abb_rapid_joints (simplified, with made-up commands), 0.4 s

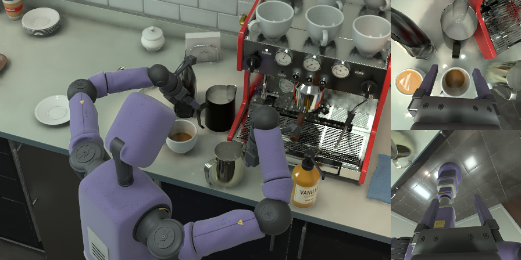R joints 121 42 -80 94 114 -116 59, 335 -148 313, 0 0 -100, 0 -100 0, 68. L joints 111 67 -106 94 82 -57 -152, 468 289 174, 57 -5 -82, -6 -100 2, 68. Torso joints 393. Camera -470 -862 1521, 45 54 -71, 76 -65 -1
T_ROB_R: MoveAbsJ [121.1,42.1,-80.0,93.9,113.9,-115.5,59.2], v10, fine, tool0;
T_ROB_R: g_MoveTo 68.0;
T_ROB_L: MoveAbsJ [110.9,66.9,-106.1,94.4,81.6,-56.6,-152.1], v10, fine, tool0;
T_ROB_L: g_MoveTo 67.6;
Set_torso [392.7];

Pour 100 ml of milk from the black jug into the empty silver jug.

T_ROB_L: MoveAbsJ [111.0,66.5,-106.0,94.3,81.6,-56.8,-151.8], v10, fine, tool0;
T_ROB_L: g_MoveTo 68.0;
